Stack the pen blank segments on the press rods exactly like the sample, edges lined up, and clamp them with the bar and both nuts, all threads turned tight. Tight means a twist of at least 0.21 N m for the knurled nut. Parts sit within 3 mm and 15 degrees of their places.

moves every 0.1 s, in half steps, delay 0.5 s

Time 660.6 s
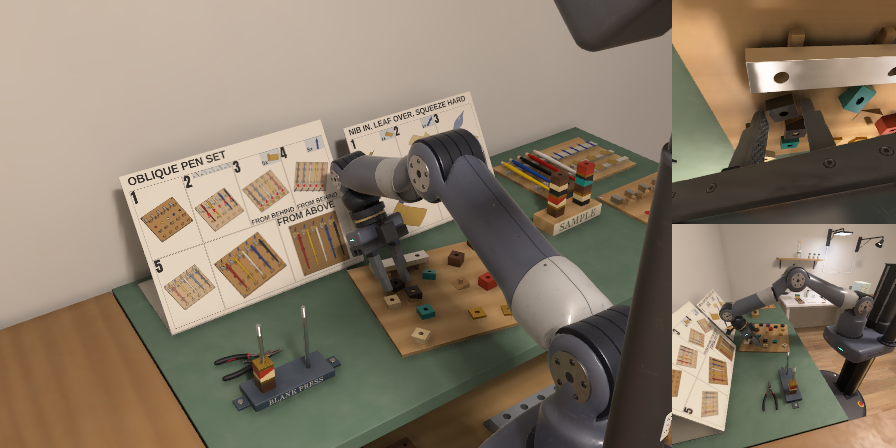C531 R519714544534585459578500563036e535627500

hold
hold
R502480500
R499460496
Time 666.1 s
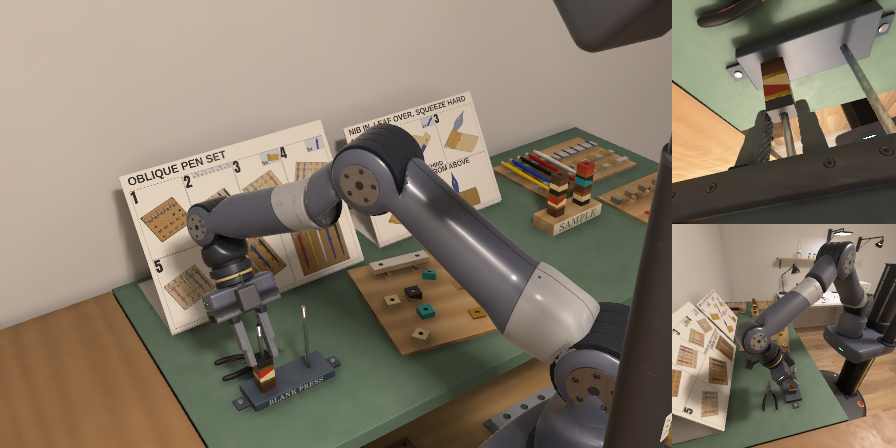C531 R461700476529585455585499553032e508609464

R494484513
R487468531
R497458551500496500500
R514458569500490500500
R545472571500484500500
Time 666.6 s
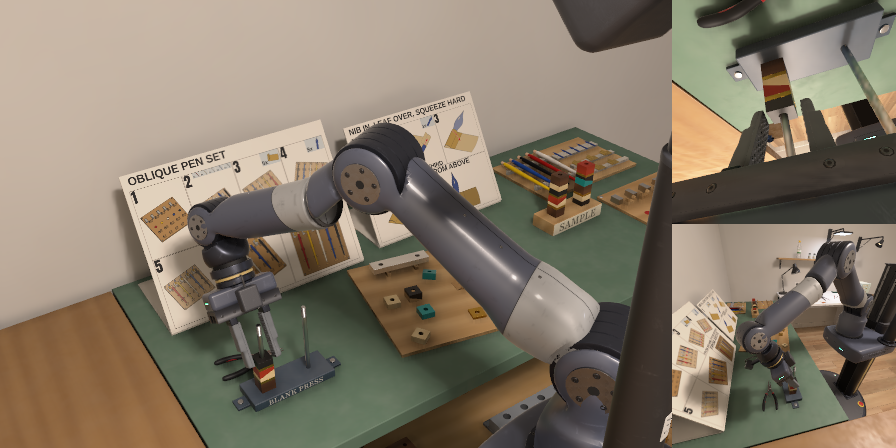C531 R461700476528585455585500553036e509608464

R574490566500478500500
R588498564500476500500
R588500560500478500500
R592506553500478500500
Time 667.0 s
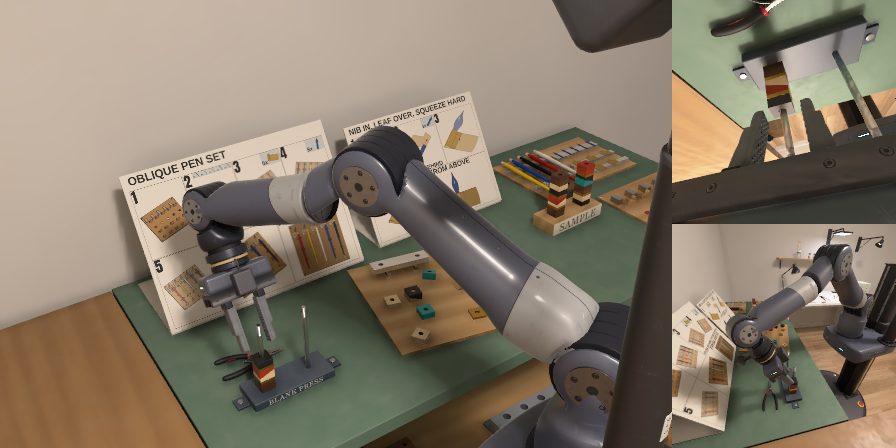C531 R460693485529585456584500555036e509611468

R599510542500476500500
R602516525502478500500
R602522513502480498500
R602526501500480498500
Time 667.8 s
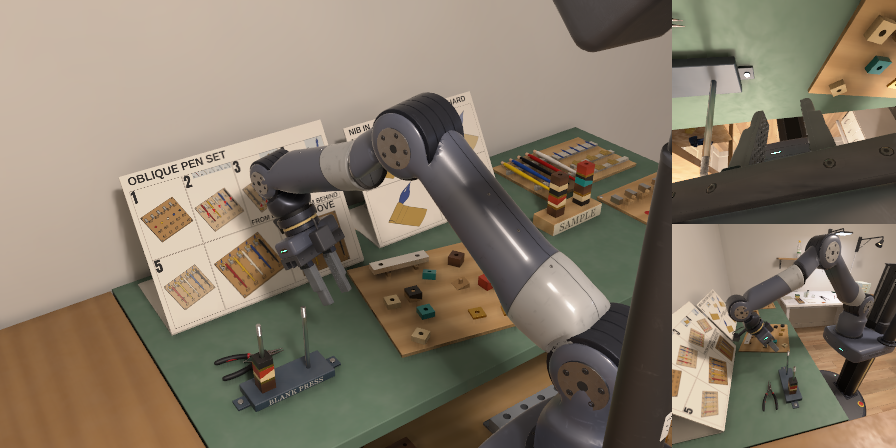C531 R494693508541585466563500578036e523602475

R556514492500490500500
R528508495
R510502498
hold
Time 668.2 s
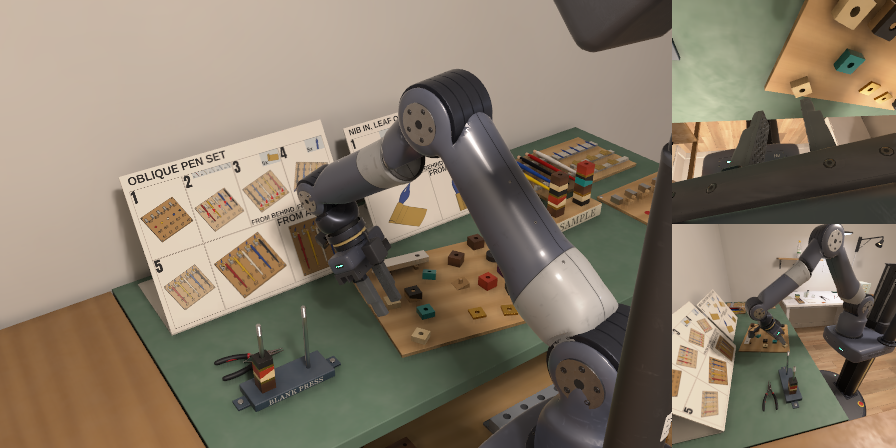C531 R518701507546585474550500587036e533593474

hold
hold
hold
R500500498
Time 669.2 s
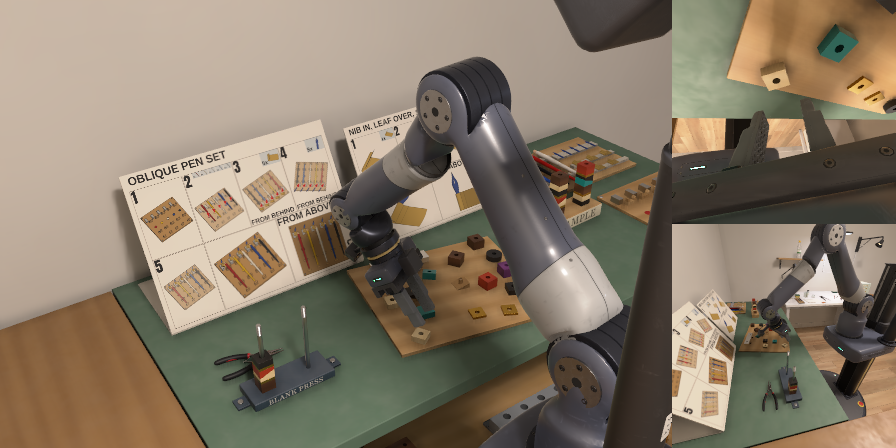C531 R528704506547585476545500589036e536591474

R500542500
R502532498
R502520498
R502508500
hold
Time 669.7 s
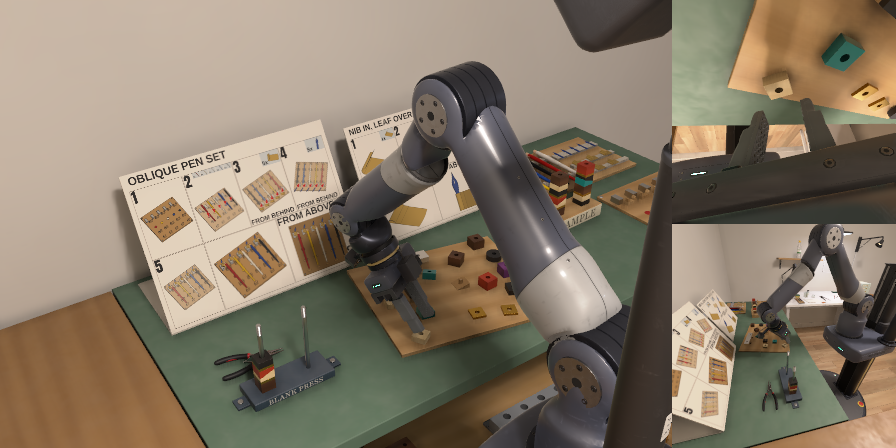C531 R528708506547585476546500589036e535593476

hold
R502500500500500500464
hold
hold
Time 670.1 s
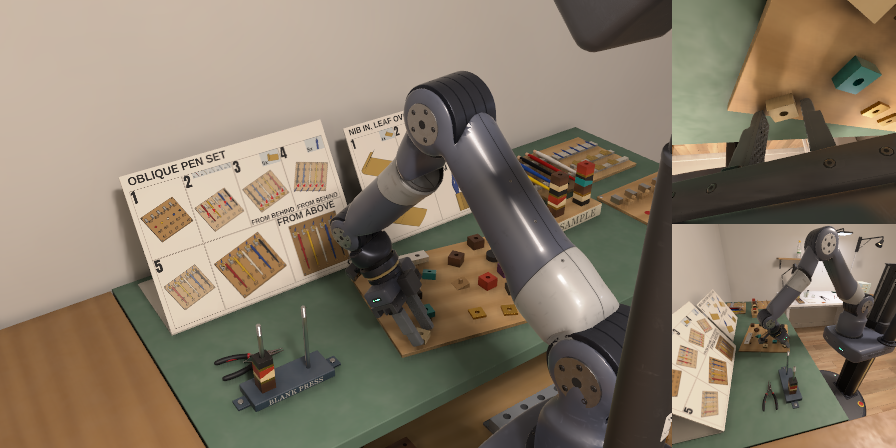C531 R528714506547585476546500589036e532597479

hold
hold
hold
R500476498
R495452497500502500500
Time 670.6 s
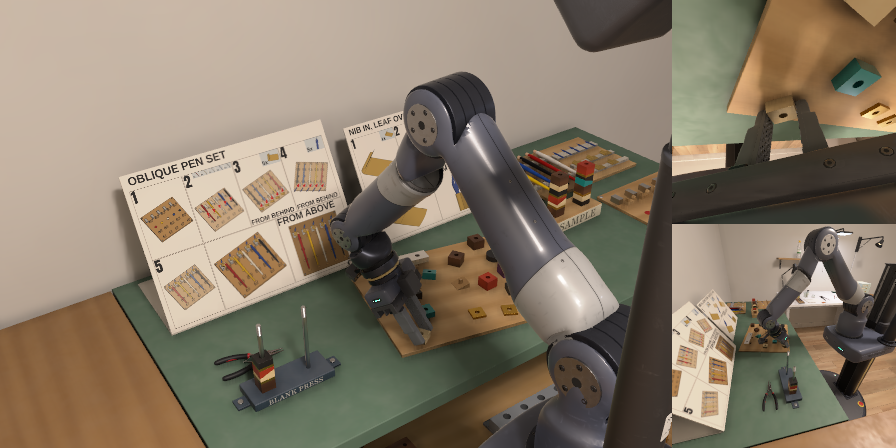C531 R528715506548585476546500589025e532597479

R475436486500506500500
R453428476500512500500
R436428469500516500500
R427434466500518500500
R423436465498518500500
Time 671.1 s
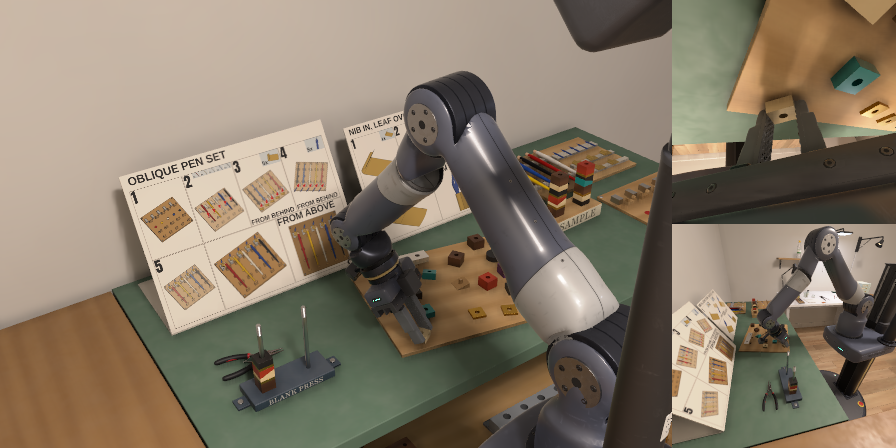C531 R528713506547585476546500589025e533596478

R423436465498518500500
R421438465500520500500
R421442465500520500500
R416448462498520502500
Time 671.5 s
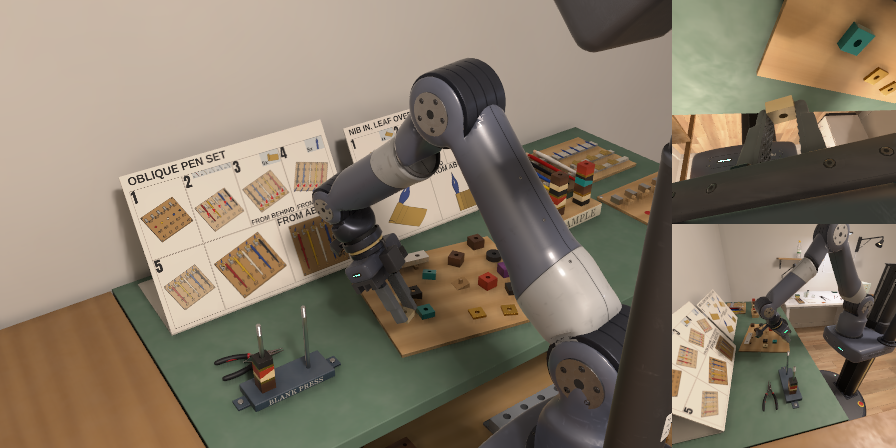C531 R518698501545585473552499585025e533590471

R412458461498520502500
R410474459500522500500
R405486458500524500500
R405498458498524500500
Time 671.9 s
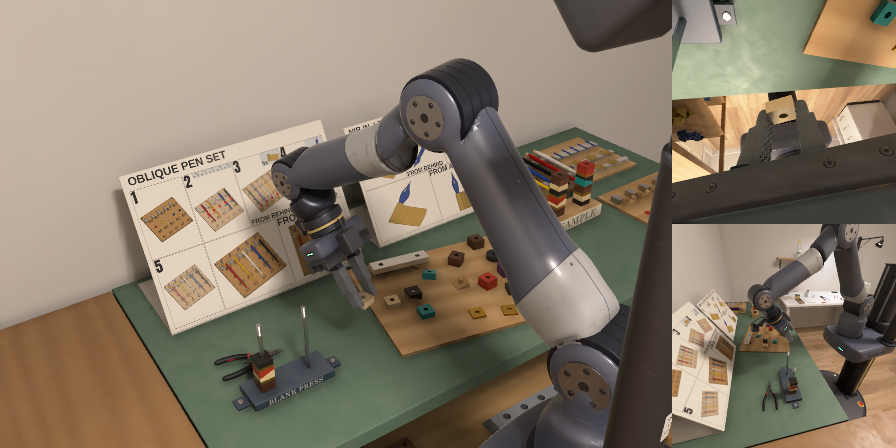C531 R500684494541585467564499577025e530588465

R412506462498520502500
R441520474500514502500
R471530487500508502500
R493522495
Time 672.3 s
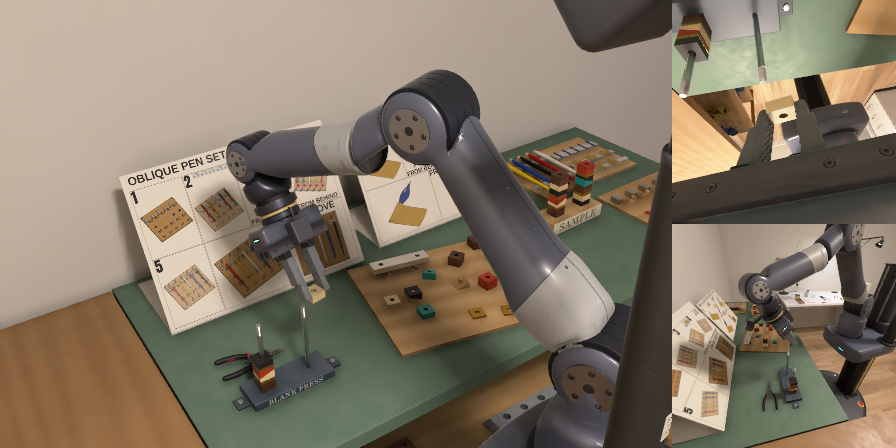C531 R478674484535585460577499564025e521593461

hold
hold
hold
hold
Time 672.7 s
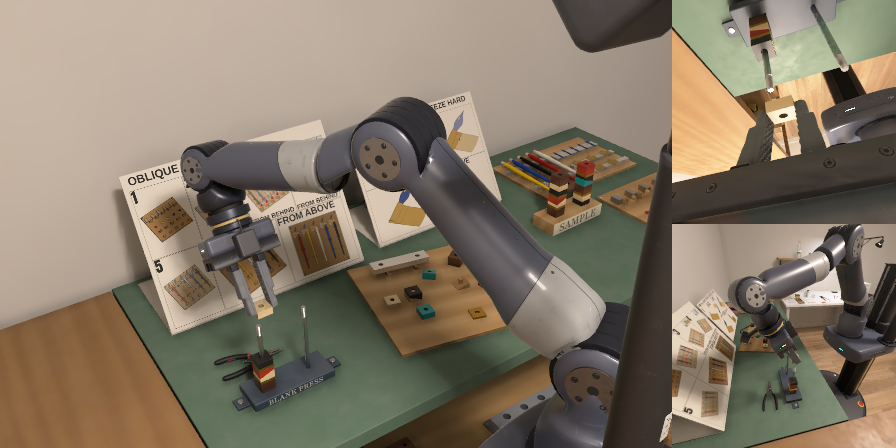C531 R461677476529585455584499554025e513600461

hold
hold
R504498501
hold
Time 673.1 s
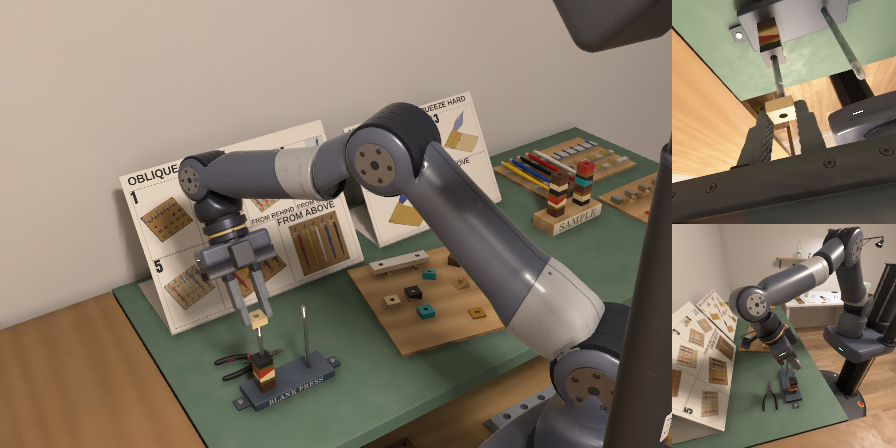C531 R461679476528585455585500553025e513600461

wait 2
R504500499
R504504499
R504508499
R502514500
R502524500
R502536500
R502552500
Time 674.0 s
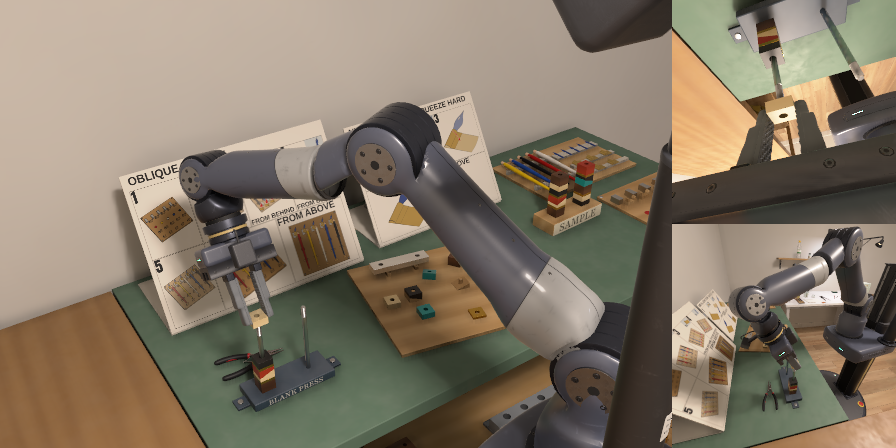C531 R461679476528585455585500553025e513600461

R502562500
R502550500
R502530500
R502512500
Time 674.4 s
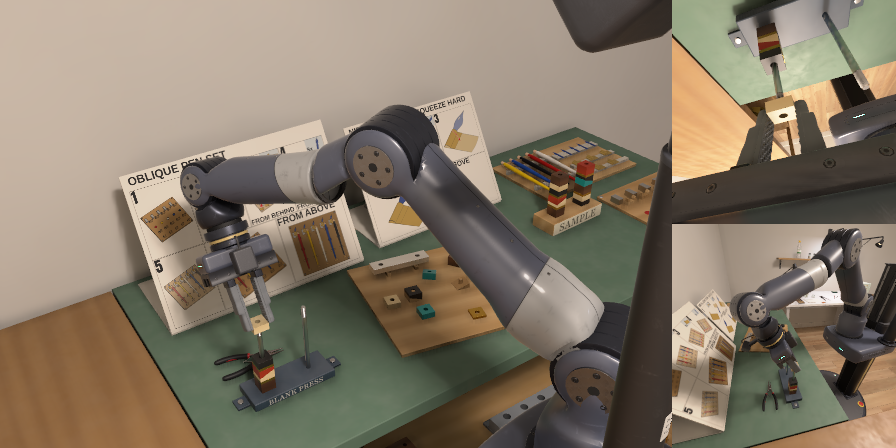C531 R461683476528585455585500553025e512602462

hold
hold
hold
hold
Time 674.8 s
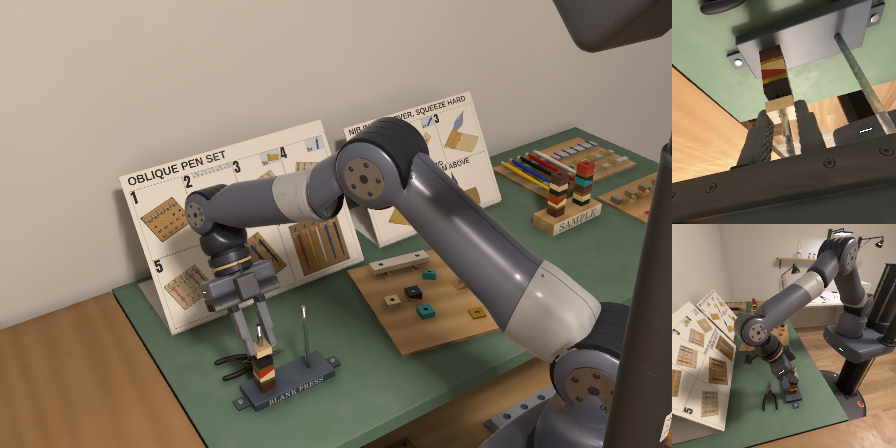C531 R461695476528585455585500553025e510606464

hold
R502496500
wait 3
R502498500500500500511
hold
hold
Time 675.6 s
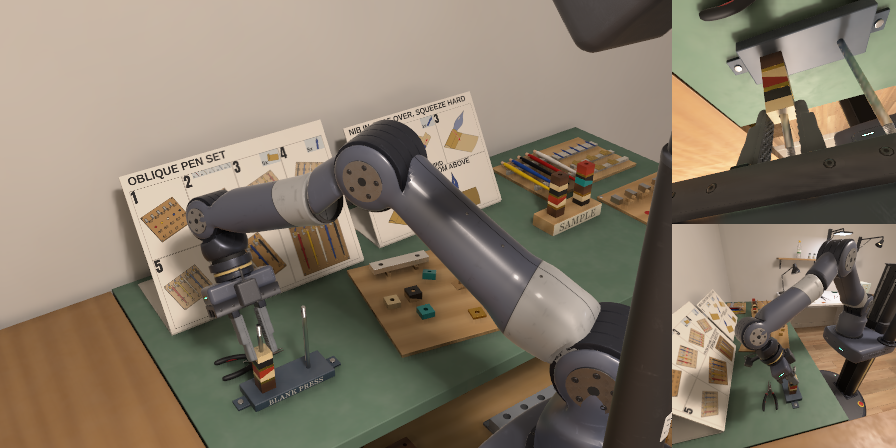C531 R461697476528585455585500553025e509607464

hold
hold
hold
R496492511
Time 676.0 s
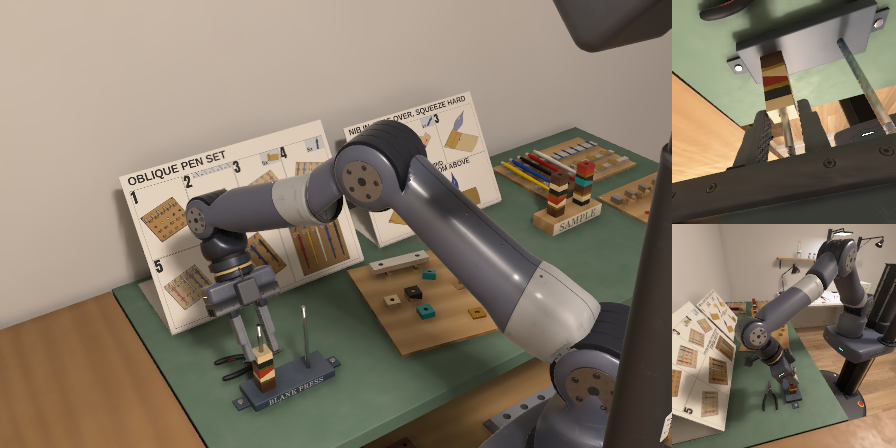C531 R461696476528585455585500553035e509607464

R488488524
R485486533
R492488536
R522494547500496500500
R557500557500490500500
R576504564500488500500
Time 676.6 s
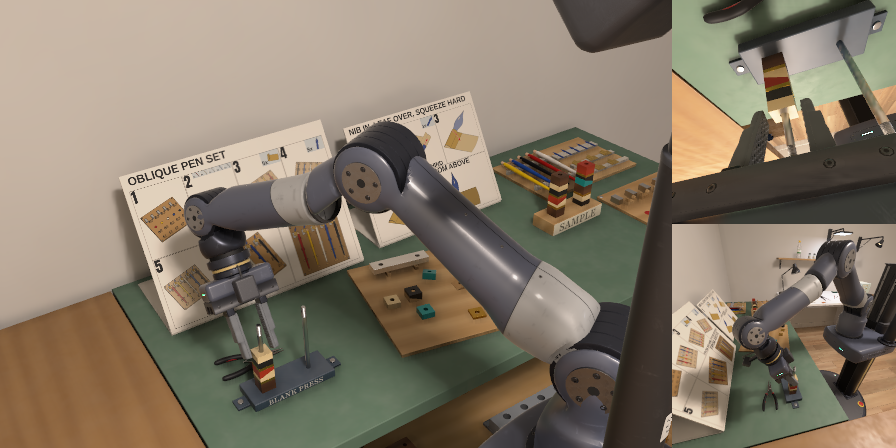C531 R459695479528585455585500553036e509609465

R583506567500488500500
R585506566500486500500
R585506566500486500500
R585508568500486500500
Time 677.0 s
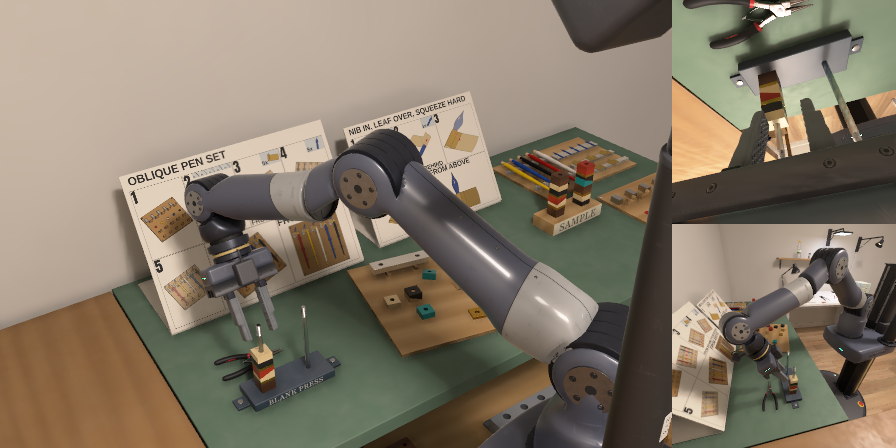C531 R463694489530585456583500556036e510611470

R585508568502486500500
R585506568502486500500
R585506568500488500500
R585508568500488500500
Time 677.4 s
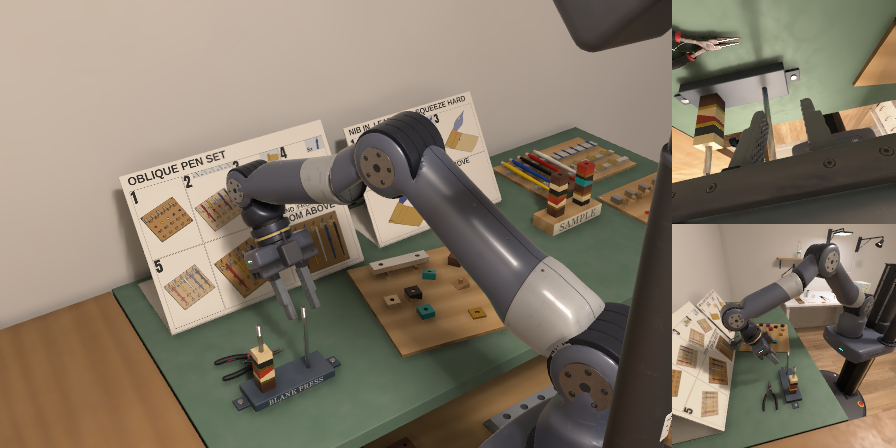C531 R481696504534585459577500564036e518609477

R585508568502486500500
R583506567502486498500
R583506567500486498500
R585508568500486500500
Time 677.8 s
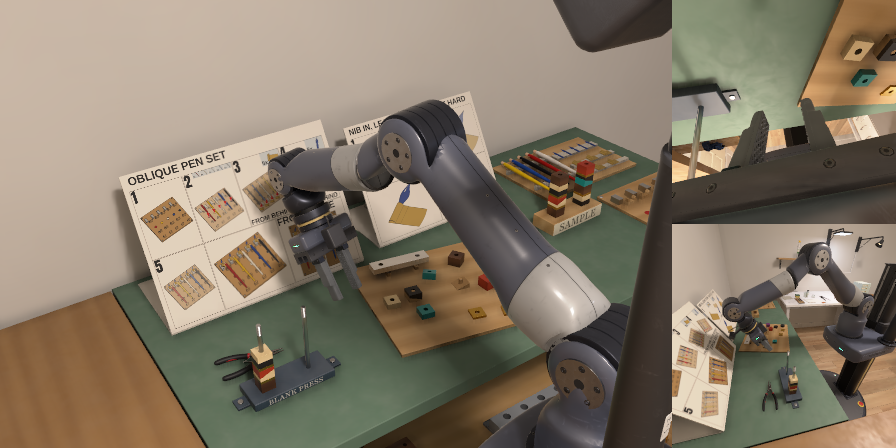C531 R497698518537585462571500571036e524608482

R583506567502488500500
R583506567502488500500
R583508567500486500500
R583508567500486500500
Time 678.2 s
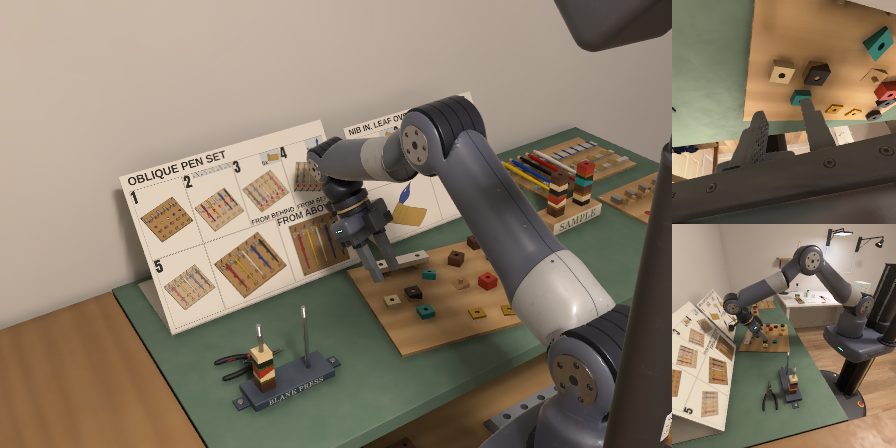C531 R516700533541585466563500577036e532609489

R576506564502488500500
R564504552502490500500
R545504537502492500500
R523502518
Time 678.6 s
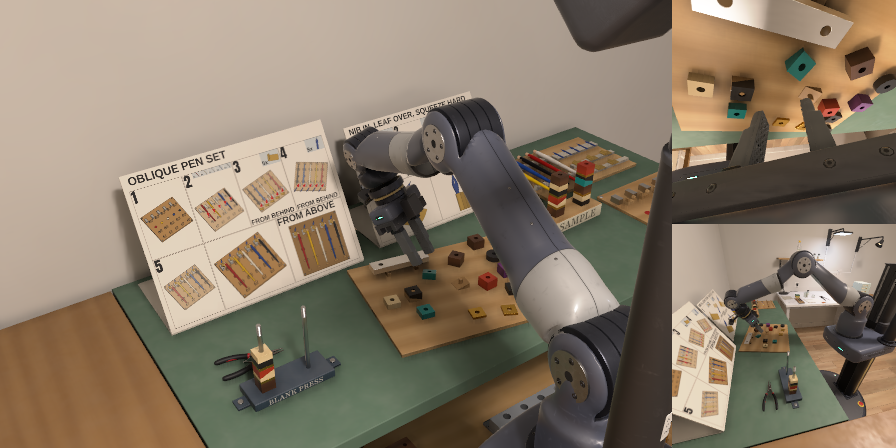C531 R534701549544585470556500583036e540613496

hold
R502498498
hold
hold
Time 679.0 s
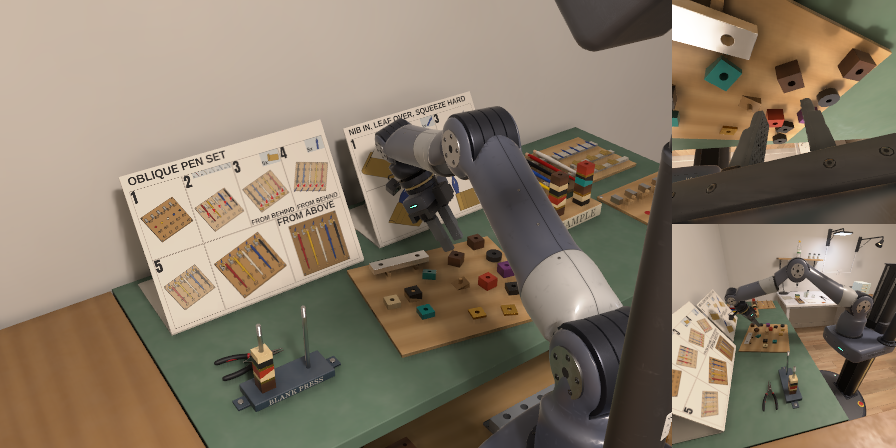C531 R549703562546585474549500587036e548619502

hold
R500498498
R498498498
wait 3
R502514498500498500500
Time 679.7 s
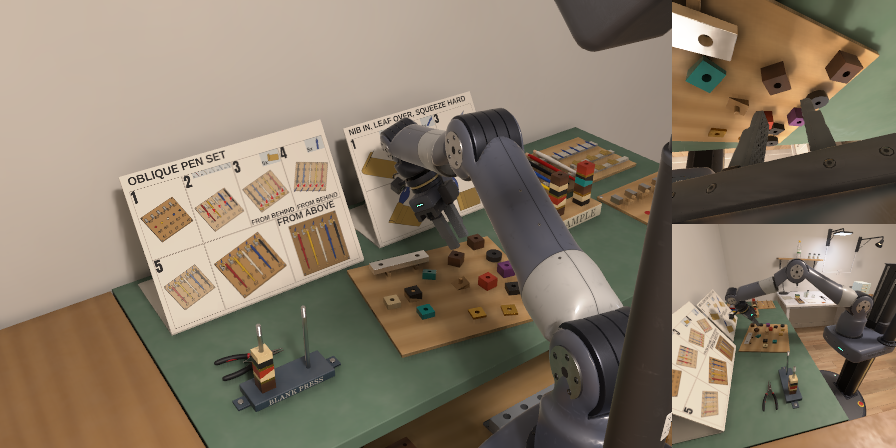C531 R551703563547585475548500588036e549620503

R504528497
R502540498
R502544500
R502534500
R502520498500500500500
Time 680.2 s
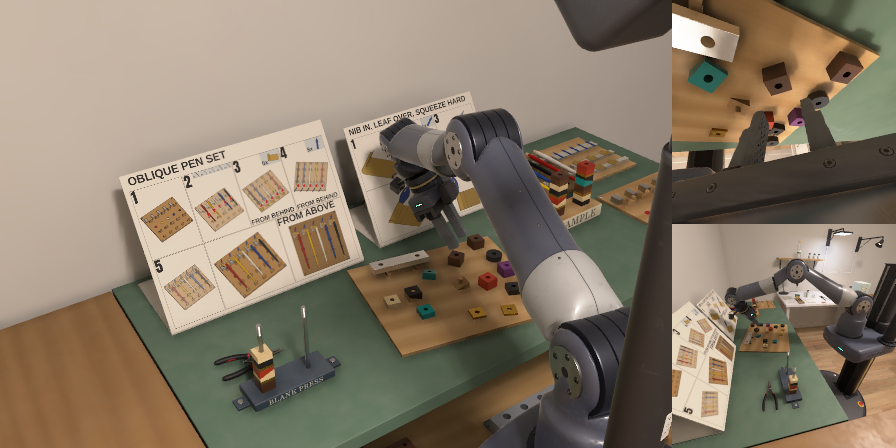C531 R551704563547585475547500588036e549620503

hold
hold
R500498500500500500464
hold
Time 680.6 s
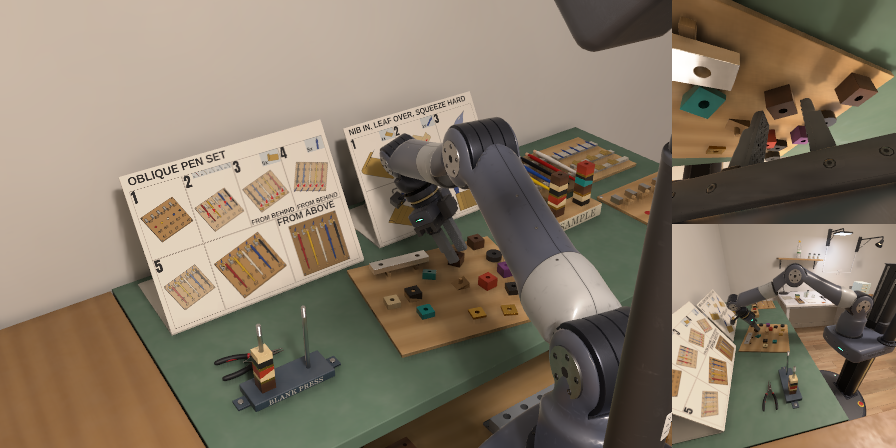C531 R551713563547585475547500588036e548626505

hold
hold
hold
hold
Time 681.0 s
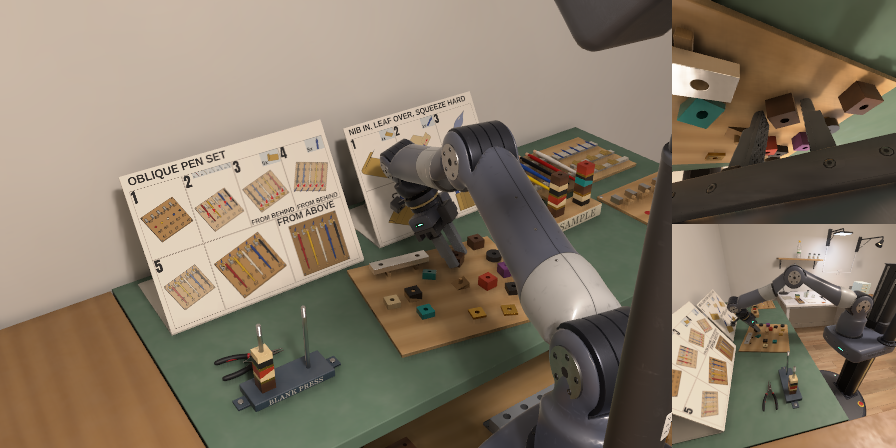C531 R551714563547585475547500588034e548626506

R502476498
R497454492
R475444472500504500500
R451448450500508500500
R434452436500510500500
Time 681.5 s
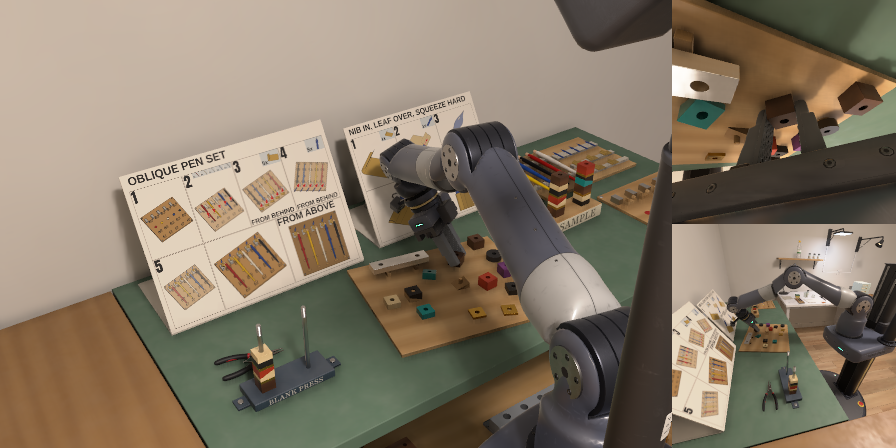C531 R551714563547585475547500588025e548627506

R431462431500512500500
R429466429500514500500
R426466428498514500500
R426464428498512500500
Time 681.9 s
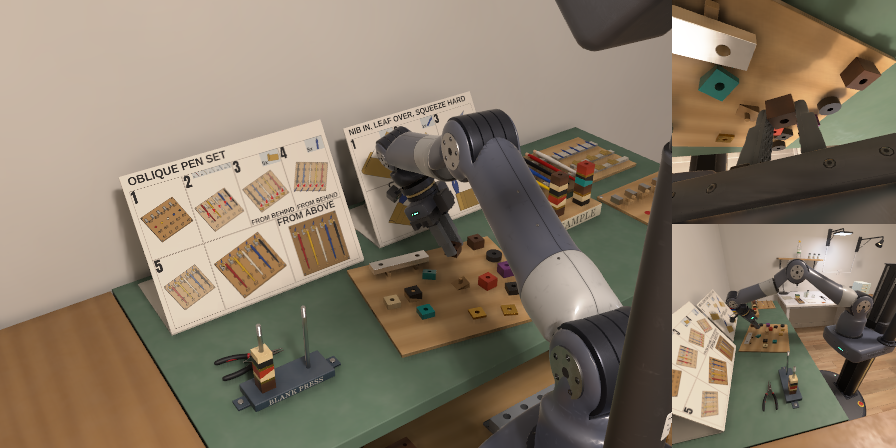C531 R545704558546585474549500587025e546617501

R426466428500512500500
R429466429500514500500
R429466429498514502500
R429466431498512502500
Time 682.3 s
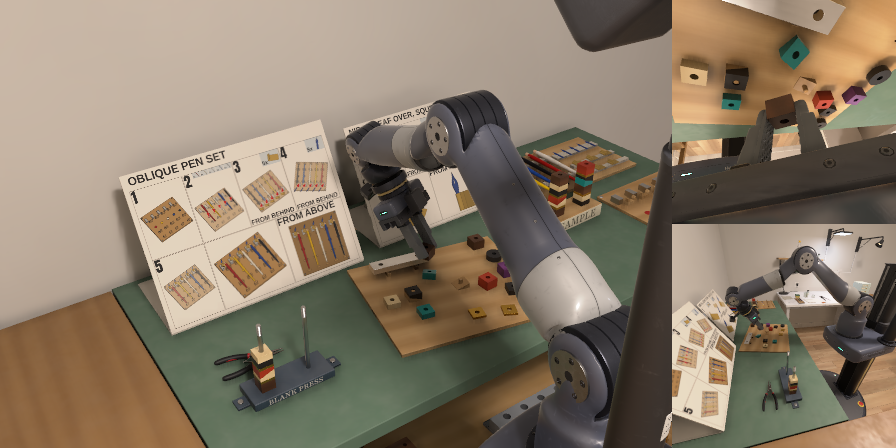C531 R529696542544585470557499582025e539608493

R429466429500512500500
R429466429500512500500
R429466429498512500500
R429466431500514502500
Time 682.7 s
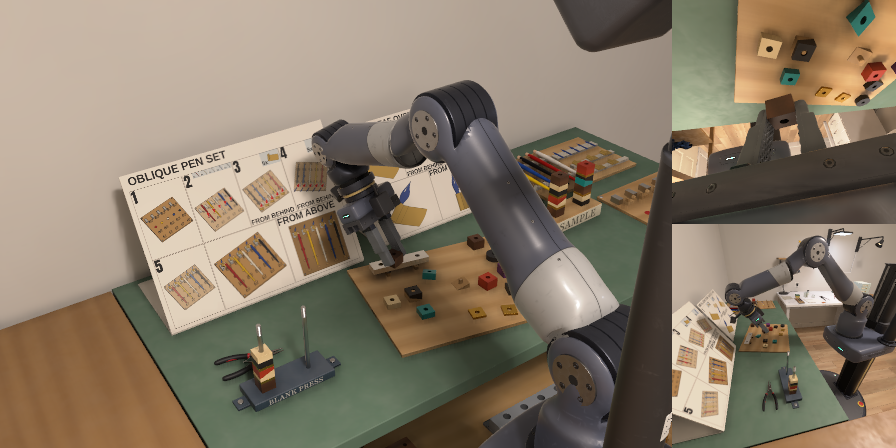C531 R515689529541585466564499577025e535603486

R429468429500514502500
R426472428498514500500
R426476428498512500500
R427482430500512502500
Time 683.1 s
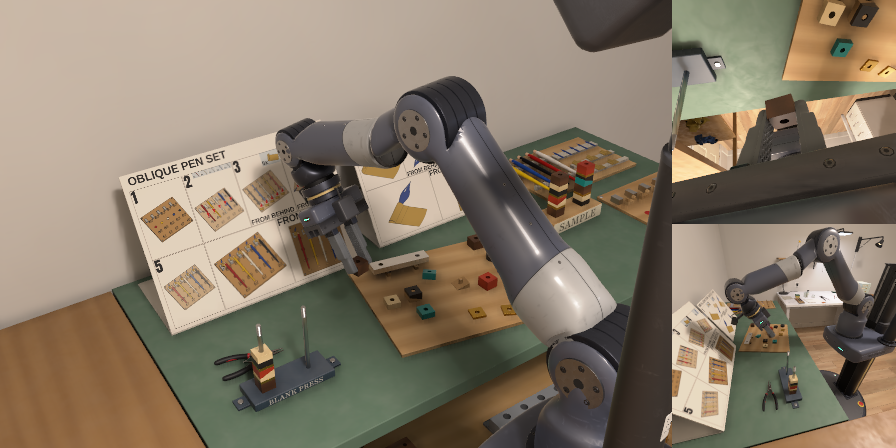C531 R499682513538585463571499571025e529598477

R426488426500514502500
R426498428500514500500
R432508435498512500500
R453520453498508502500
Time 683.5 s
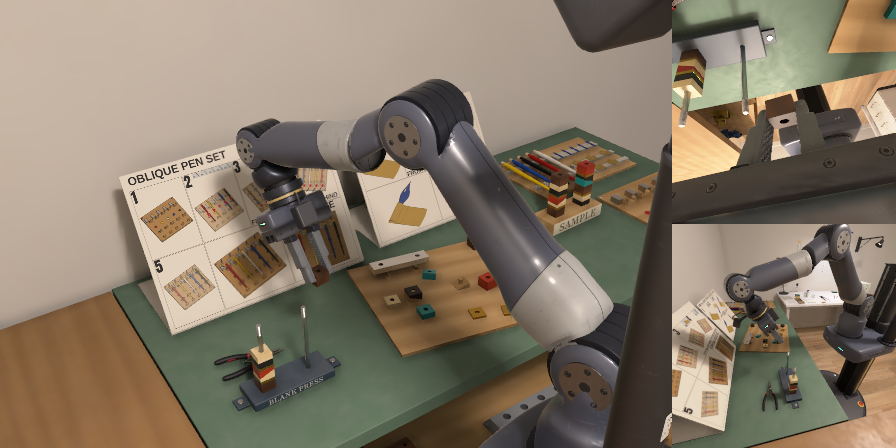C531 R482676497534585459577499563025e524596470

R478528477500504502500
R495520493
hold
hold
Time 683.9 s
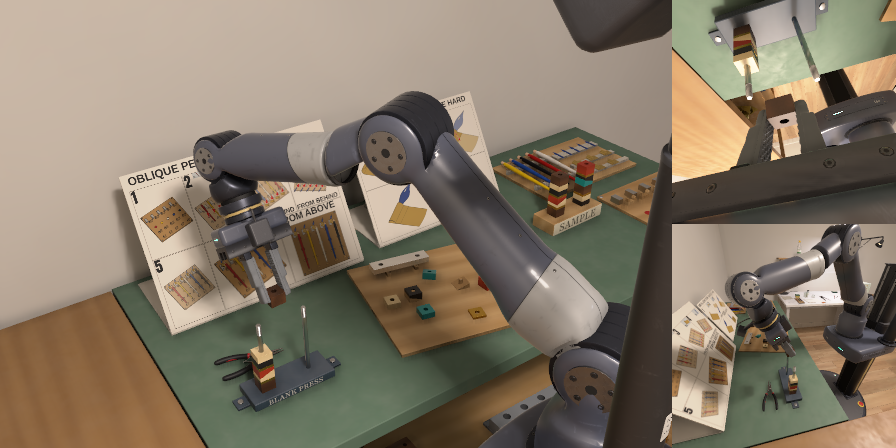C531 R466674481530585456583499556025e517598463

hold
hold
hold
R504498501
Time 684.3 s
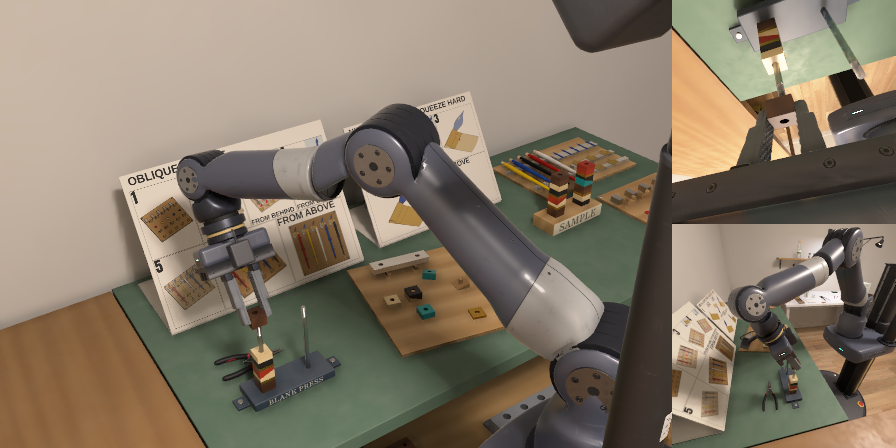C531 R460679476529585455585500553025e513601461

R506498501
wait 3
R504502499
R504504499
R502508500
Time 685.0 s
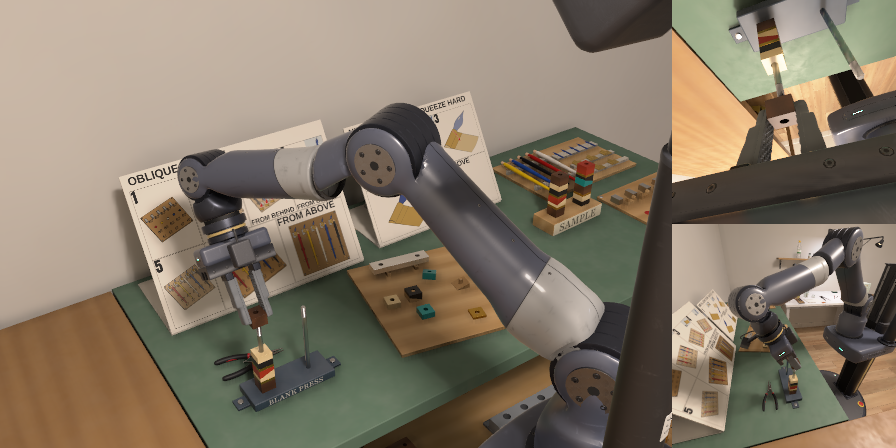C531 R461679476528585455585500553025e513600461

R502514500
R504522499
R504530499
R502540500
R502548500
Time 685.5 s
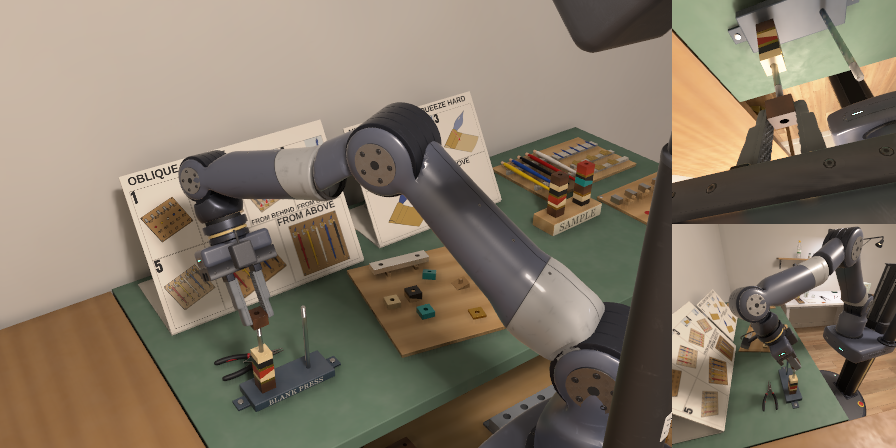C531 R461680476528585455585500553025e513601462

R502538500
R502524500
hold
hold
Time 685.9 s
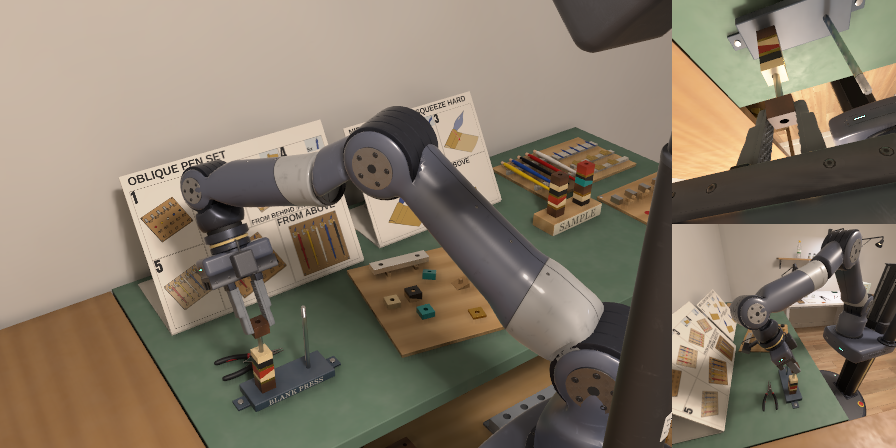C531 R461686476529585455585500553025e511603462

hold
R504500499500500500510
R504500499500500500509
hold
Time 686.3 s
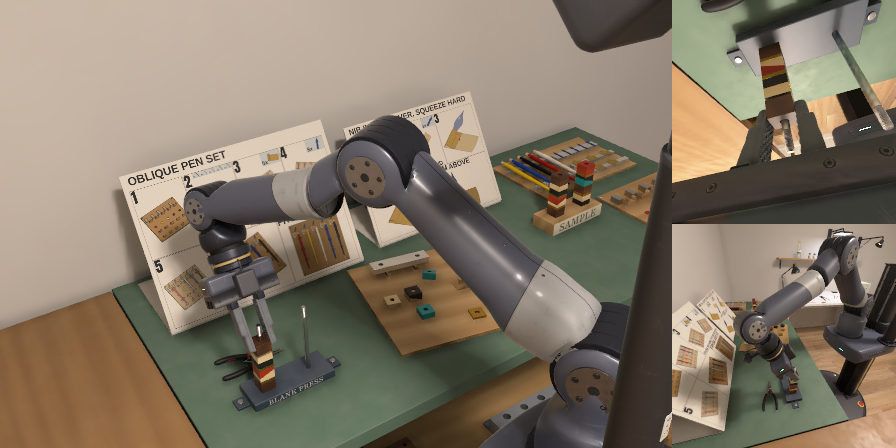C531 R461693476529585455585500553025e510606463

hold
hold
hold
R493486516
